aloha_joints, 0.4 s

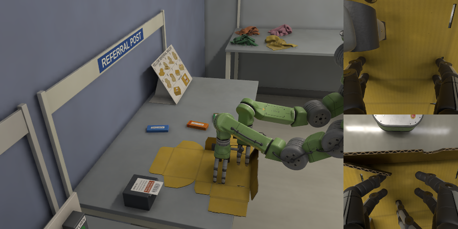R joints -18 -14 63 56 139 129 62, 472 -44 836, 0 10 -99, -2 99 10, 54, tips 18 -35 147, 18 36 147, -18 35 146, -18 -36 146. L joints -19 25 12 67 133 130 62, 560 28 814, 2 0 -100, 0 100 0, 126, tips 18 74 147, 18 -75 146, -18 -73 146, -18 75 146. Torso joints 701. Base. Camera 394 1183 1763, 28 -83 -49, -96 -29 -6
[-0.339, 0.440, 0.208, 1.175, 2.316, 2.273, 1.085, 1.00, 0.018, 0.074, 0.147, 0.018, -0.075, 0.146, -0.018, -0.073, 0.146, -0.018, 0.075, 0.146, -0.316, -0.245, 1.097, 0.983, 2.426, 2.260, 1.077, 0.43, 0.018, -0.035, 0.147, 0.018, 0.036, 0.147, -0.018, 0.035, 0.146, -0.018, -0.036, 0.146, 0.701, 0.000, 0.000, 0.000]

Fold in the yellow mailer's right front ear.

[-0.337, 0.433, 0.173, 1.166, 2.360, 2.213, 1.118, 0.94, 0.019, 0.055, 0.153, 0.018, -0.049, 0.152, -0.018, -0.065, 0.149, -0.018, 0.063, 0.150, -0.225, -0.176, 1.077, 0.921, 2.431, 2.257, 0.988, 0.83, 0.018, -0.067, 0.145, 0.018, 0.059, 0.147, -0.018, 0.059, 0.147, -0.018, -0.059, 0.146, 0.700, 0.000, 0.000, 0.000]
